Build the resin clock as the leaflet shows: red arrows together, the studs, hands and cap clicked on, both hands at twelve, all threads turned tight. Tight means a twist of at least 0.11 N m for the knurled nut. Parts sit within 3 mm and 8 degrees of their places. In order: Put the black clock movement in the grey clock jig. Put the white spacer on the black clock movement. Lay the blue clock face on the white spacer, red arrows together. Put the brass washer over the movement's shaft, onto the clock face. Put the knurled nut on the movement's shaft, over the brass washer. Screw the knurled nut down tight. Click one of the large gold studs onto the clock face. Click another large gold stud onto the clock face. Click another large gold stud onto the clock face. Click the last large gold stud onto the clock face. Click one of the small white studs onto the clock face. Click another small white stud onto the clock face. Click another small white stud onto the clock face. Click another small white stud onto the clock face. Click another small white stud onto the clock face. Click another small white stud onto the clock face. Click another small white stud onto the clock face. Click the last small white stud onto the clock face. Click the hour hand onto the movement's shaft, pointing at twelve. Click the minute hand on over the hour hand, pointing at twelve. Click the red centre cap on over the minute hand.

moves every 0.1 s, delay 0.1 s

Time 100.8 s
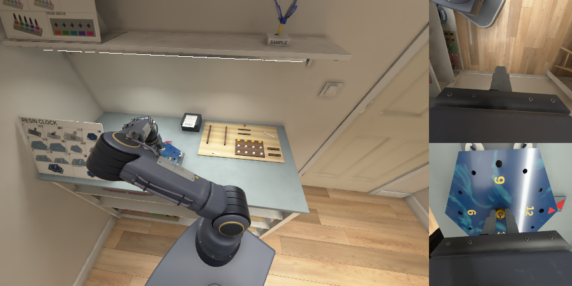C549 R422662366499600500514501599018e443567299 L403612183499600500487500401000e477535200 E446549

R500499499500552500500e489515490
R501499499500543500500
R501499499500532500500
R501499499500517500500
hold
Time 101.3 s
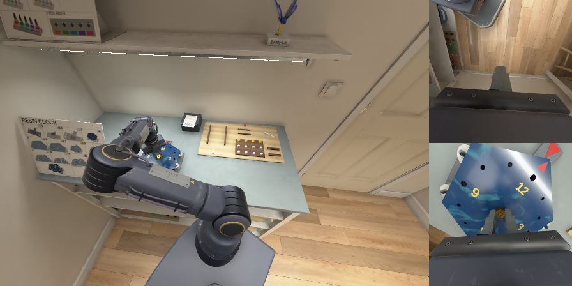C549 R422661365499600500579501561018e438574295 L403612183499600500487500401000e477535200 E446549

hold
R501499499500500500510
hold
hold
hold
R501499500500498500500
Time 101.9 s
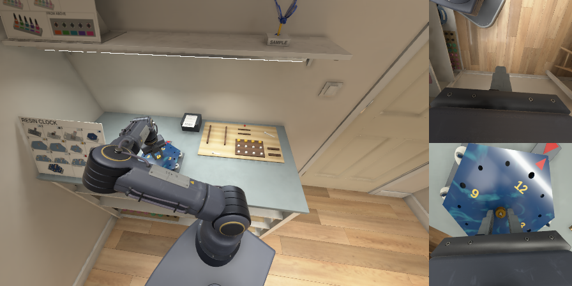C549 R422661365500600500580501560028e438574295 L403612183499600500487500401000e477535200 E446549

R501499500500489500500
R501500500500477500500
R501500500500463500500e505493505
R501499500500452500500
R501499500500447500500
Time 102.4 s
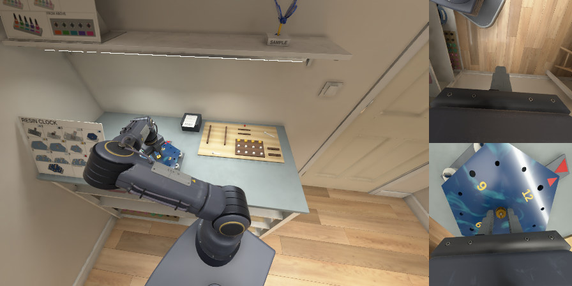C549 R422661365500600500549500587028e439572296 L403612183499600500487500401000e477535200 E446549

R501499500500446500500
R501499500500446501500e511488510
R501499500500446501500
R501499500500445500500
R501499500500447500500
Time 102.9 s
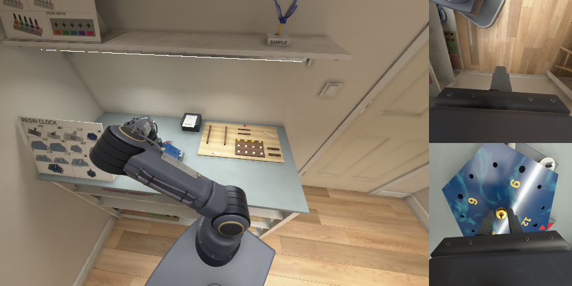C549 R422661366500600500444500583028e447563303 L403612183499600501487500401000e477535200 E446549

R501499499500447500500
R501500499500447500500
R500499500500446501500e512492512
R501499500500446501500
R501499499500445500500
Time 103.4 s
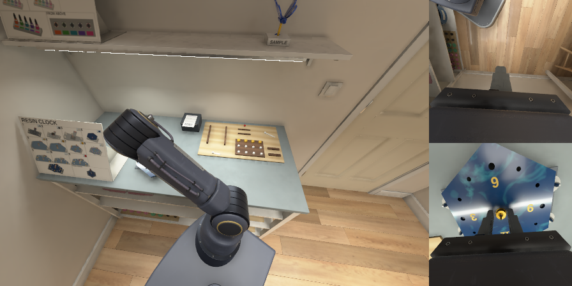C549 R422661365500600500400500498028e454558310 L403612183499600500487500401000e477535200 E446549

R501499499500446500500
R500499500500447500500
R501499500500446500500
R501500500500445500500
R501499500500446500500e512497513
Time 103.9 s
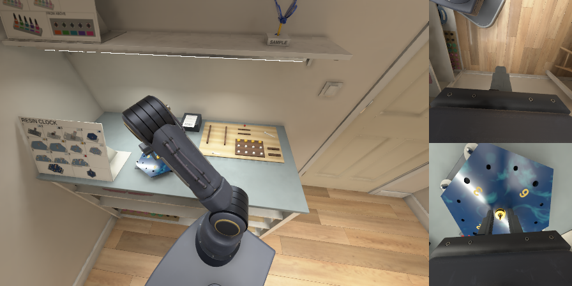C549 R422661365500600500440500420028e460556316 L403612183499600501487500401000e477535200 E446549

R501499499500447500500
R501499499500447500500
R501500500500446501500
R501499500500446501500
R501499499500447500500e510501511
